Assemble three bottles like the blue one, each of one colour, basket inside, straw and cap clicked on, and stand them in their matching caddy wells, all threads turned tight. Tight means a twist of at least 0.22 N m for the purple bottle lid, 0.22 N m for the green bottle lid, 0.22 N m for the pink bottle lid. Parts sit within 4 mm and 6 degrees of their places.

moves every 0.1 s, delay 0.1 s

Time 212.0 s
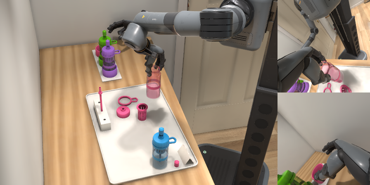C539 R471769697422525442440500580076t517501624i528593625m506593625r487540567e607748682 L513733575499600499441499419040t517483624i526427625m506427625r486457556e555645506

L476468543501483500500
L475471544501482501500
L475473546501482500500e472529504
L474475547500482500500e467529510
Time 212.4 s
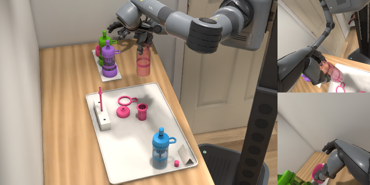C539 R471769697422526443440500580076t517501624i528593625m506593625r487540567e607748682 L503719594500600500463500407040t517483624i526427625m506427625r486457556e547654505

L473477548500481500500e464529516
L473479548501481501500
L473481549501481501500
L473484550500481501500
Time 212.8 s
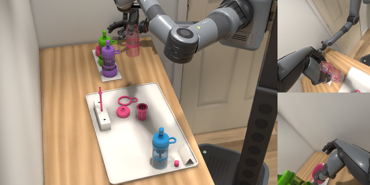C539 R471769697422526443440500580076t517501624i528593625m506593625r487540567e607747682 L491709614500600500490500400040t517483624i526427625m506427625r486457556e532667512

L472485550500480501500
L472487551501480501500
L472490551501480501500
L471493551500480501500
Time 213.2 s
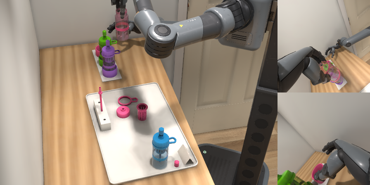C539 R471769697422526443441500580076t517501624i528593625m506593625r487540567e607747682 L479703636501600500519500402040t517483624i526427625m506427625r486457556e517673528

L471496551500480501500
L471500552500480501500e483499551
L471504552500480502500e487496553
L471509550500480502500
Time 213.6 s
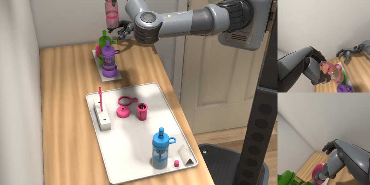C539 R471769697422526443441500580076t517501624i528593625m506593625r487540567e607748682 L467701658501600500547500412040t517483624i526427625m506427625r486457556e507674550

L472517548500481501500t502485498i499508498m500505499
L475528543500483501500
L479539536500485502500
L485548525500490502500
